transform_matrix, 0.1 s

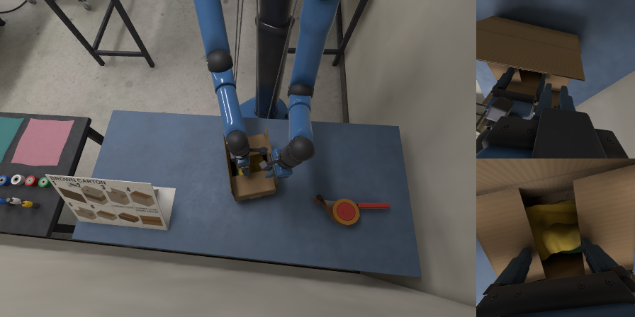R 513 168 109, -4 8 -100, 80 60 2, 94. L 537 284 210, 22 -32 -92, 80 60 -2, 17. Base. Camera 792 347 1067, -28 -21 -94, -47 88 -6
right matrix: -0.602 0.798 -0.037 0.513 0.794 0.603 0.083 0.168 0.089 0.021 -0.996 0.109; gripper: 0.094
left matrix: -0.560 0.799 0.220 0.537 0.733 0.601 -0.319 0.284 -0.387 -0.017 -0.922 0.210; gripper: 0.017
base: 0.000 0.000 0.000

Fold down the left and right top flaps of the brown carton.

right matrix: -0.601 0.798 -0.046 0.514 0.794 0.603 0.074 0.170 0.087 0.008 -0.996 0.106
left matrix: -0.519 0.797 0.308 0.519 0.723 0.602 -0.340 0.293 -0.457 0.046 -0.889 0.221; gripper: 0.048
